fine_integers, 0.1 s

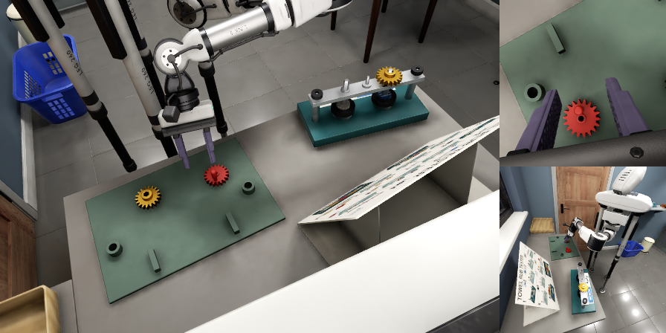R 418 -364 952, 28 -39 -87, -83 -56 -1, 46. Camera 770 -746 1580, -31 51 -80, 91 39 -10
41773,-36385,95193,25090,-13360,6581,4620

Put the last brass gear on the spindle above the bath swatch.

35639,-38725,94590,23986,-14685,6296,4620
